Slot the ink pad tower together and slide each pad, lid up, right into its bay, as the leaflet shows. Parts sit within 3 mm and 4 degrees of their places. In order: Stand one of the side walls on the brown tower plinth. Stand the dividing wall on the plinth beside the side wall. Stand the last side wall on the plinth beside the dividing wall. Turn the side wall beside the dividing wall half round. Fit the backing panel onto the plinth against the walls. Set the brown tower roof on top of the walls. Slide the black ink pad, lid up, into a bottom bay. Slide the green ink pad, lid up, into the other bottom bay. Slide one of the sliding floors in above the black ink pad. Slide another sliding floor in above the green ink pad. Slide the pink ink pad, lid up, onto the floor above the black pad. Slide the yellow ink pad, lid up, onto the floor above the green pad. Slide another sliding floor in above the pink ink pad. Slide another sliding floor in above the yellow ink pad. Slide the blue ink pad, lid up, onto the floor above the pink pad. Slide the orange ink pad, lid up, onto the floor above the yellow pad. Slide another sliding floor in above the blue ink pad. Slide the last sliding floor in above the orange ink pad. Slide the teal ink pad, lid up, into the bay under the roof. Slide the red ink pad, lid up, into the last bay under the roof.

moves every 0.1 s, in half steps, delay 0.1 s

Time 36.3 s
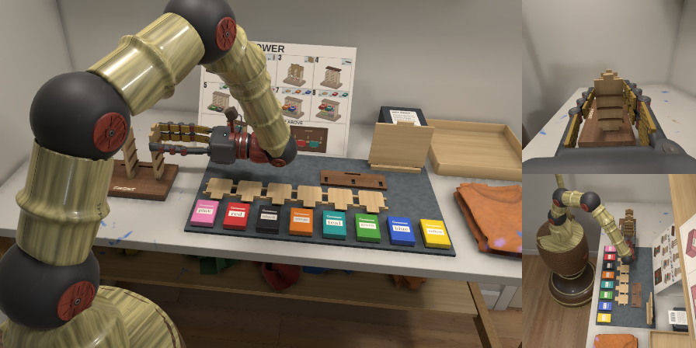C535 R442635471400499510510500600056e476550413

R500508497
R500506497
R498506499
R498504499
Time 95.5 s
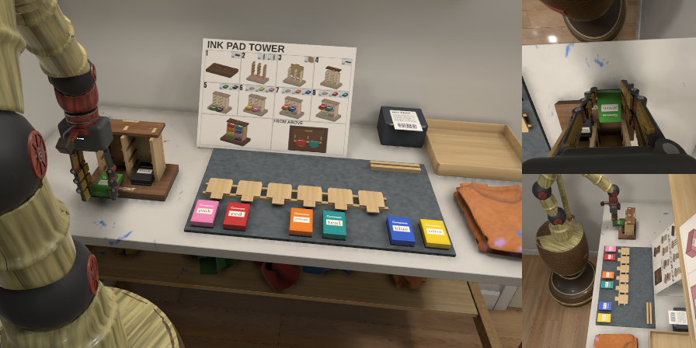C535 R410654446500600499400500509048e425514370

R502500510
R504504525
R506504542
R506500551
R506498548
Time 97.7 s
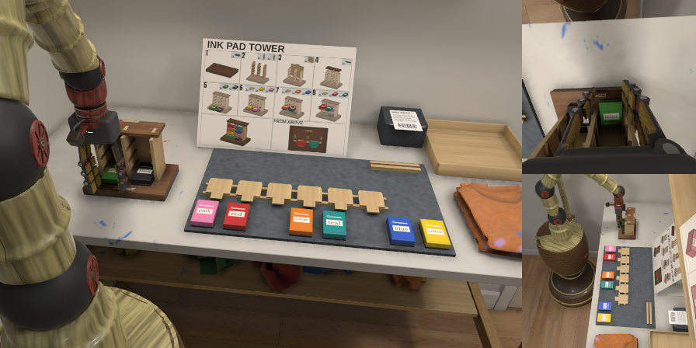C535 R411656454500600499400500509054e424516378

R539496492502502501500
R528496498
R514496505501500498500
R508496509
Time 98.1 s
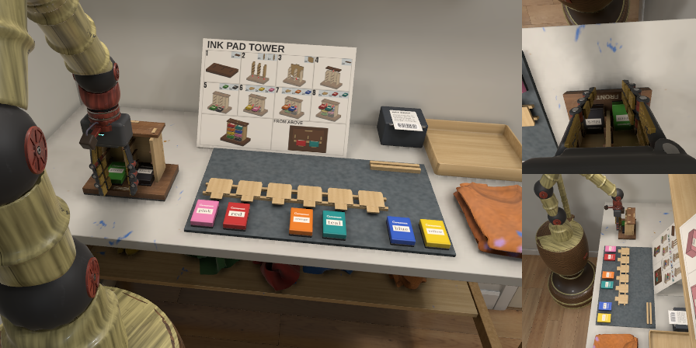C535 R418656453499600500401499510054e427516375

R504498511
R502496510
R503496505
R502496501
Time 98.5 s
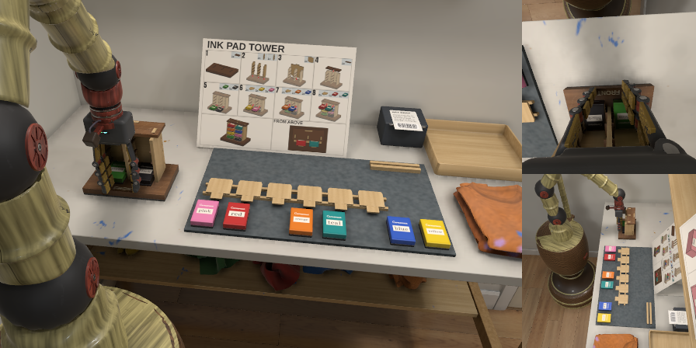C535 R419656456500600500400500510054e427516377

hold
hold
R499492486
R500488476500500500484
R506484466503500500500
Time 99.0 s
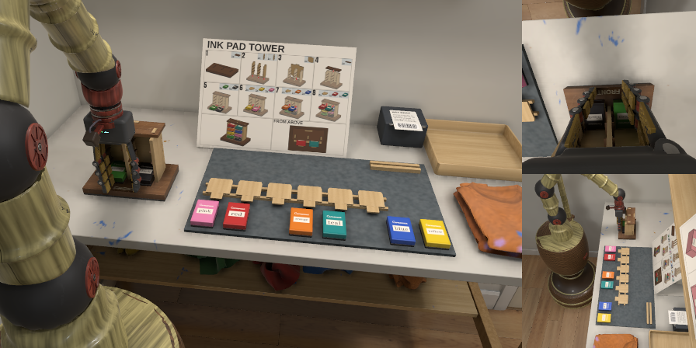C535 R419655454500600500400500510054e427515375

R519484466506500500500
R544486477510500498500
R568490493514500499500
R591490503520500499500
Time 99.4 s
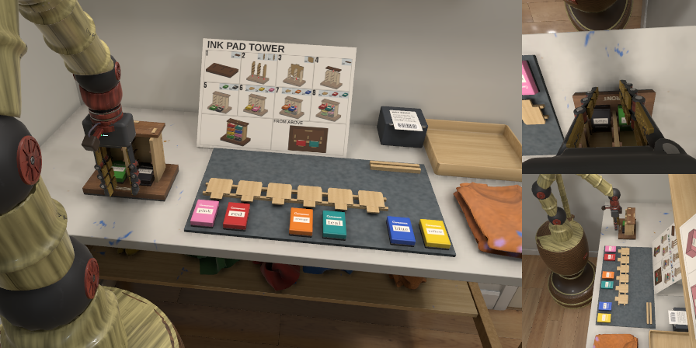C535 R423653449500600504400500510040e428514368

R606490503522500496500
R611488501525500496500
R611488501525500496500
R612486503527500494500
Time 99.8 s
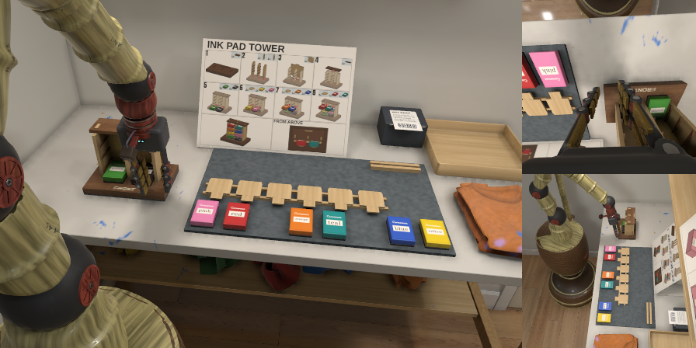C535 R446651451501598522400499509038e432513358

R611490501525500493500
R602490502524502494500
R589490501520502496500
R564498500514500496500
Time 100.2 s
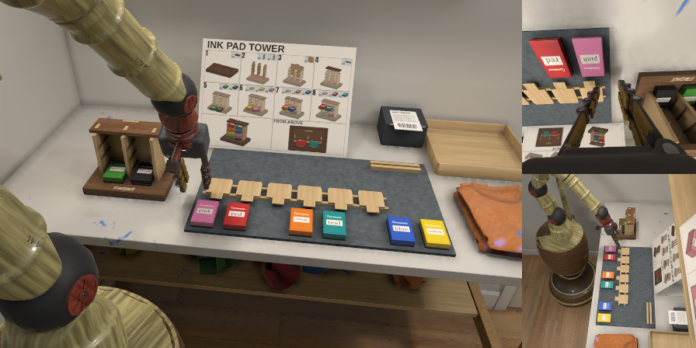C535 R467650452503592538400499510038e433515355

R540506500508500497500
R518510497
R507506498
hold
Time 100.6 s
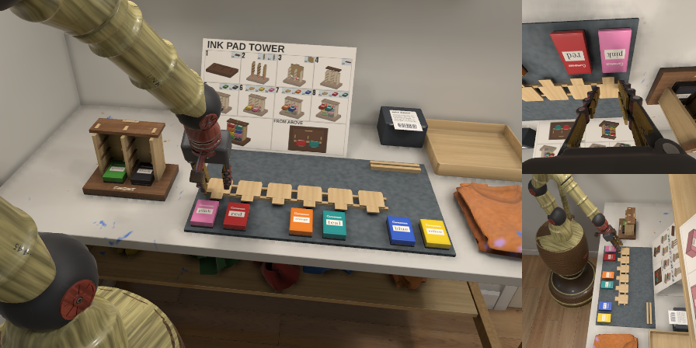C535 R475651452504590543400499509038e434517355

R501498498501500498500
hold
hold
R500508500
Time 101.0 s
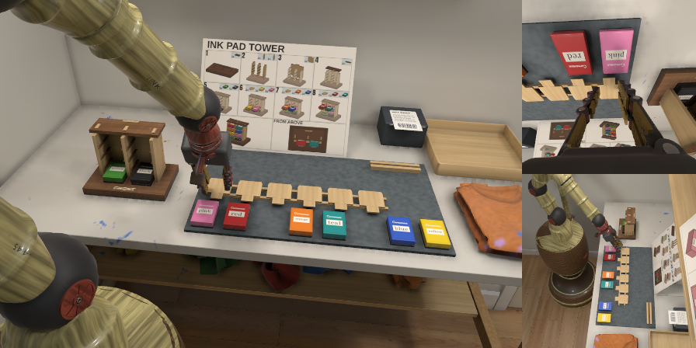C535 R475651452504590543400500509038e434518355

R500520500
R500526500
R501522498
R500512497
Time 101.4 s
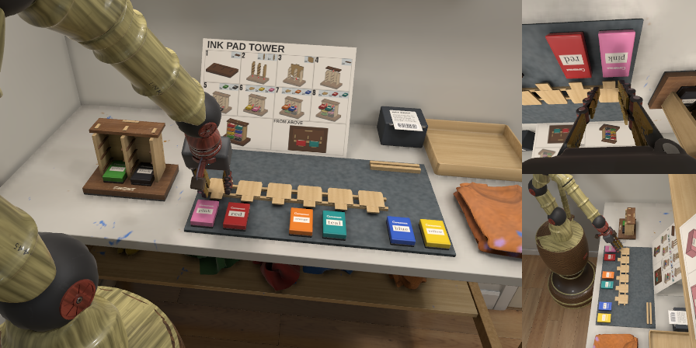C535 R475655452504590543400500509038e435519358

R500504497
hold
hold
hold
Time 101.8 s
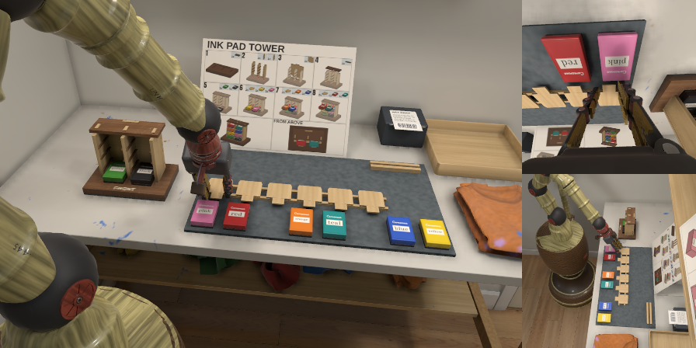C535 R475657452504590543400500509038e436520358

R501498498502500501478
hold
hold
hold
R500498497
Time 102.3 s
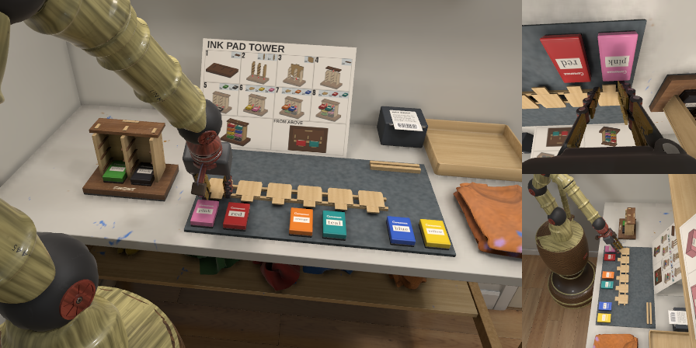C535 R475658452504590544400500509036e435521358

hold
hold
hold
hold
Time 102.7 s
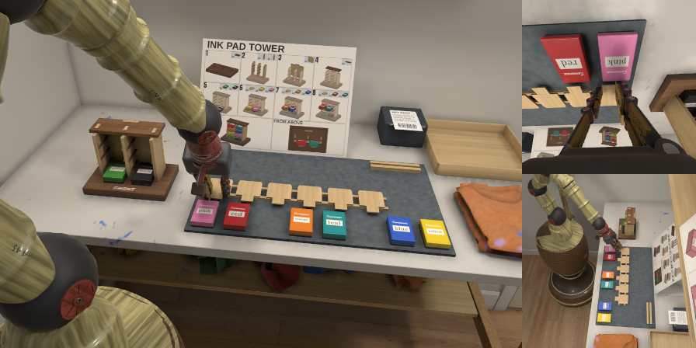C535 R475658452504590544400500509027e435521358

hold
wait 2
R500484497
R500472497
R491464495
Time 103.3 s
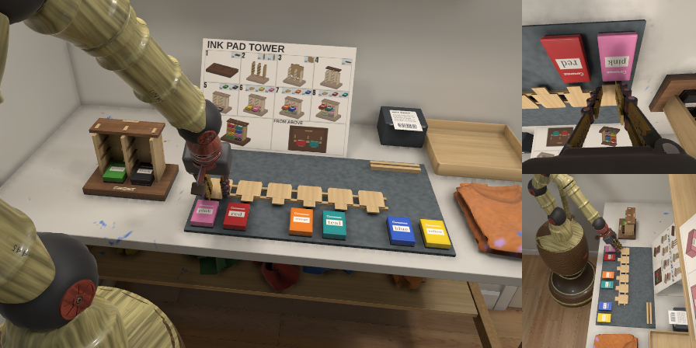C535 R475657452504590544400500510026e435520358

R475468489
R449476482
R426484475
R406488468
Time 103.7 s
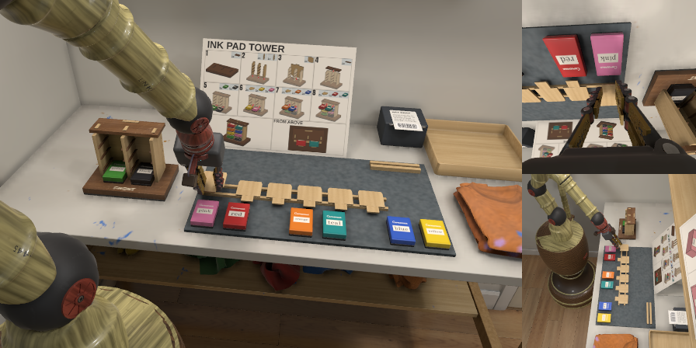C535 R469651450504590544400500510026e432517352

R394488463
R394486463
R397488465
R407488469
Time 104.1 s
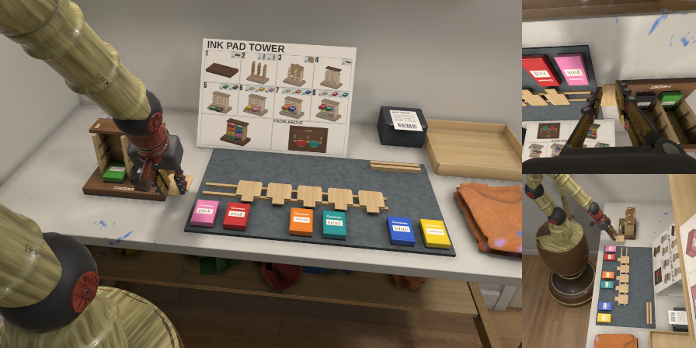C535 R449649443505590544401501510026e428512341

R417490473
R434494490500500503500
R448500508
R465504525
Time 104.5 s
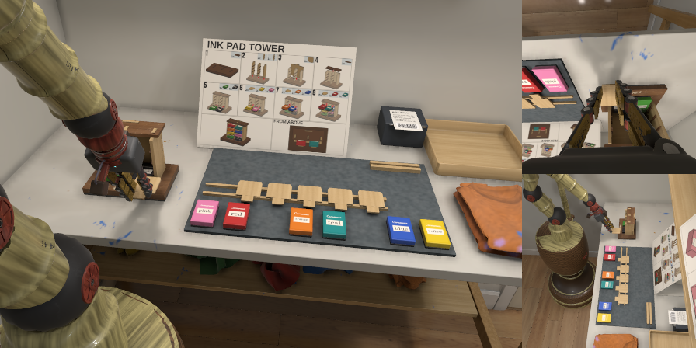C535 R433647438505590544401501510026e429511334

R476506530
R487504523
R494502513
hold
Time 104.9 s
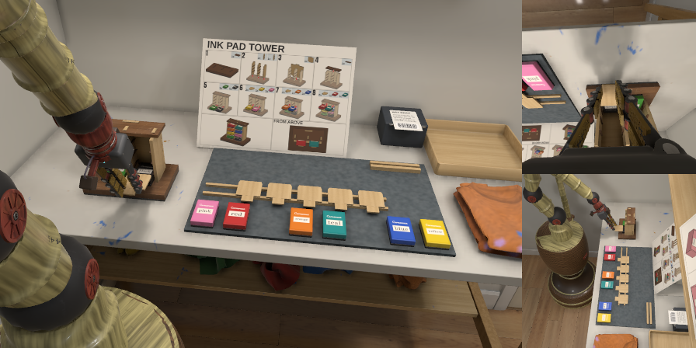C535 R427649444504590543400500510026e430512341

hold
hold
R501496498
hold
R502496504
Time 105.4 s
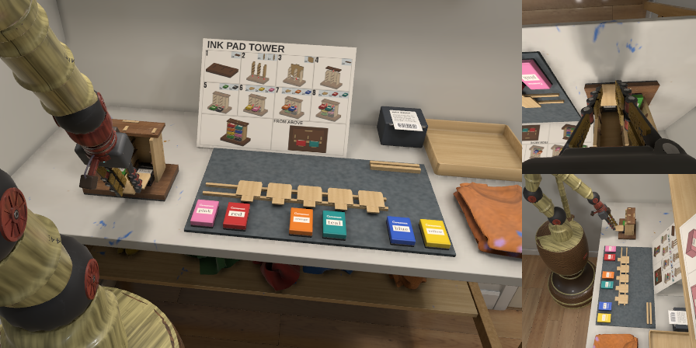C535 R427649445504590544400500510026e430512341

R504498511
R504498520
R504498522
R505496528
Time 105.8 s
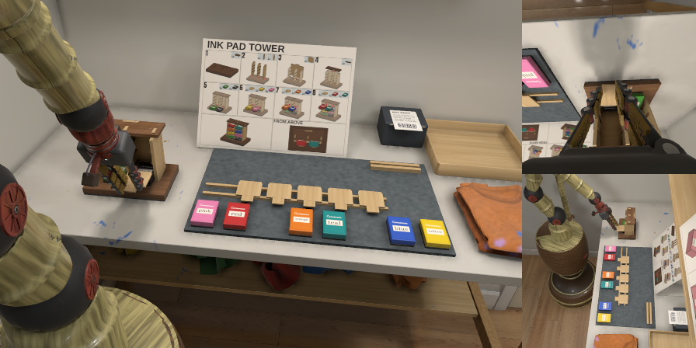C535 R427649447504590544400500510026e430512344

R506496535
R505496539
R504498538
R505498528
